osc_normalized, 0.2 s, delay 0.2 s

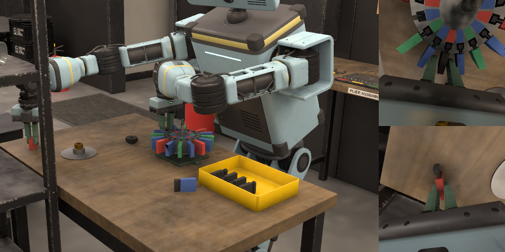R 655 -399 32, 0 1 -100, -72 70 0, 11. L 294 -118 70, 0 -1 -100, 100 3 0, 22. Base. Camera 1363 1268 682, -61 -72 -32, -77 64 2

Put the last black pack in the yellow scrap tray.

[0.000, 0.000, 0.000, 0.000, 0.000, 0.000, 1.00, -0.006, -0.002, -0.002, 0.001, -0.001, -0.013, 1.00, 0.000, 0.000, 0.000]
